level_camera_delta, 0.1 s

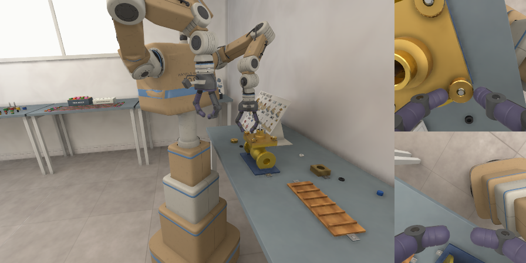R 23 188 656, 0 100 0, -61 0 79, 18, tips 0 -18 131, 0 17 131. L 232 337 937, -1 100 0, -99 -1 16, 26, tips 0 22 146, 0 -20 146. Base. Camera 504, -2 34 94, 100 5 0

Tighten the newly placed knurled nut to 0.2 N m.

R500500500t500499500i500500500 L500495500500460500504t500501500i500497500 B500500500
